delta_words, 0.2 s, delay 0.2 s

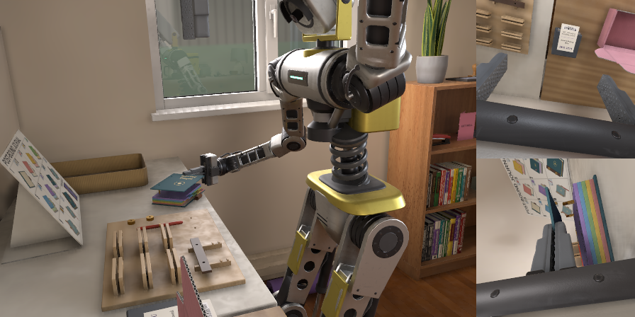R -205 449 1395, -81 0 -59, 0 100 -1, 2. L -65 -23 648, 0 100 0, 26 0 -97, 110. Base. Camera 504, -1 27 96, 100 4 0

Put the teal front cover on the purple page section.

R down 12 tipaway 0 close 2 L right 0 B500500500
